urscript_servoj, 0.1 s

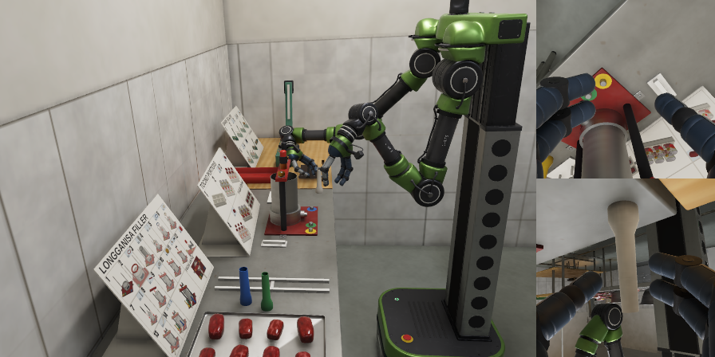R joints 13 37 50 61 -108 142, 553 -194 885, -67 47 -58, -57 -82 0, 36, tips 0 -27 146, 12 26 147, -12 26 147. L joints 5 5 143 -26 -100 -154, 464 304 1040, 21 5 -98, 70 69 18, 45, tips 0 32 146, 12 -31 146, -12 -31 147. Torso joints 607. Base. Camera 499 1653 1567, 12 -93 -36, -99 -11 -5
servoj([0.2292, 0.6450, 0.8717, 1.0673, -1.8933, 2.4811]) # right
rq_move(183) # right
set_thumb([0.000, -0.027, 0.146]) # right
set_index([0.012, 0.026, 0.147]) # right
set_middle([-0.012, 0.026, 0.147]) # right
servoj([0.0863, 0.0841, 2.4878, -0.4460, -1.7522, -2.6897]) # left
rq_move(163) # left
set_thumb([0.000, 0.032, 0.146]) # left
set_index([0.012, -0.031, 0.146]) # left
set_middle([-0.012, -0.031, 0.147]) # left
set_torso([0.607])
set_base([0.000, 0.000, 0.0000])

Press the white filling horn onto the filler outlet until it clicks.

servoj([0.2135, 0.5743, 0.9444, 1.0709, -1.8850, 2.4994]) # right
rq_move(182) # right
set_middle([-0.012, -0.031, 0.146]) # left
set_base([0.000, 0.000, 0.0001])
